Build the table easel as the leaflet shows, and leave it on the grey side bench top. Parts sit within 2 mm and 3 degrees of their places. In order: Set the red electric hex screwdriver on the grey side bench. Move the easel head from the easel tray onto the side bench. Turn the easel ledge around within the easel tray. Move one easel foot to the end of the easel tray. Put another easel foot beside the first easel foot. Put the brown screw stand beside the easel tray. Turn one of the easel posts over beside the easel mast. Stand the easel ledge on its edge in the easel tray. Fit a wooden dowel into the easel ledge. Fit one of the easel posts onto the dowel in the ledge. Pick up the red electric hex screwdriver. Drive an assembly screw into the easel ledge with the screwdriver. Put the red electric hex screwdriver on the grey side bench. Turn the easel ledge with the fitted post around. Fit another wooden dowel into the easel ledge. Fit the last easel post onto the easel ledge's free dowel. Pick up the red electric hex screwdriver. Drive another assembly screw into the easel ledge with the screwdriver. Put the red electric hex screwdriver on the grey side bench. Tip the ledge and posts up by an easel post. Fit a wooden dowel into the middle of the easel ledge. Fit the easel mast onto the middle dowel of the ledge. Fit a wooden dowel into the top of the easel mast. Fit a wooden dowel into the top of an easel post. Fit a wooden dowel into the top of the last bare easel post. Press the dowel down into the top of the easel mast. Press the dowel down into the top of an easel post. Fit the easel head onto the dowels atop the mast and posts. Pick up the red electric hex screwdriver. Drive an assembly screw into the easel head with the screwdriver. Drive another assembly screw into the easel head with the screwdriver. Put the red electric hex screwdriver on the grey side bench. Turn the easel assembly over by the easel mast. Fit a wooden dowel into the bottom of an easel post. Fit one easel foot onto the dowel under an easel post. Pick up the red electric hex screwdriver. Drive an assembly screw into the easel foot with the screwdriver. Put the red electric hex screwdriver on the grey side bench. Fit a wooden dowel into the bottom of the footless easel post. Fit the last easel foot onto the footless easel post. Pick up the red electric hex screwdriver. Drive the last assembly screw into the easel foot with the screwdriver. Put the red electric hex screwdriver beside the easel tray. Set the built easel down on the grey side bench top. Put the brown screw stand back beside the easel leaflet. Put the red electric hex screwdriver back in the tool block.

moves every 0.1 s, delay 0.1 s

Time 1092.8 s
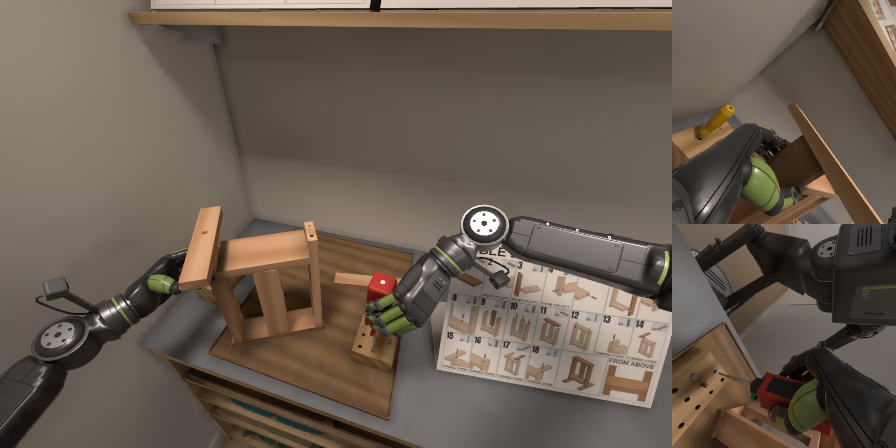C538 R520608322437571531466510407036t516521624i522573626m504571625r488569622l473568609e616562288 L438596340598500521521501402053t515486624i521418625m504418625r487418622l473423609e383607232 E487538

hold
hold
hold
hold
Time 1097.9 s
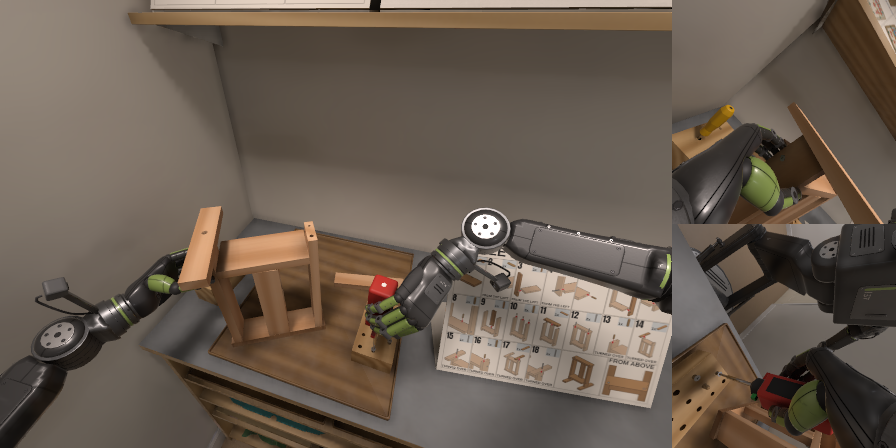C538 R520609321437571531466510407036t515521624i520573626m504571625r487569622l472568609e616563287 L438596340598500521521501402053t515486624i521418625m504418625r487418622l473423609e383607232 E487538

R501500499
hold
hold
hold
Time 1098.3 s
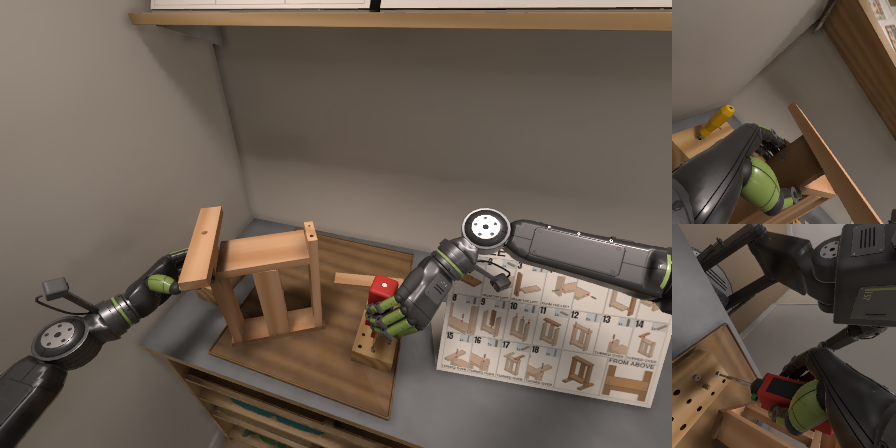C538 R520609322436571531466510407036t515521624i520573626m504571625r487569622l472568609e616563287 L438596340598500521521501402053t515486624i521418625m504418625r487418622l473423609e383607232 E487538

hold
R500500499
Rl501499500
Lt505448479
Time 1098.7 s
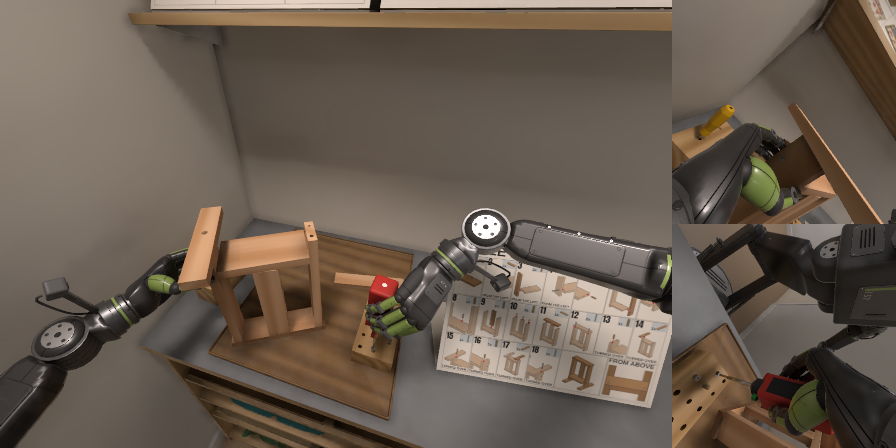C538 R520609322436571531466510407036t515521624i520573626m504571625r487569622l472568609e616563287 L438596340598500521521501402053t515486624i521418625m504418625r487418622l473423609e383607232 E487538

hold
hold
hold
hold
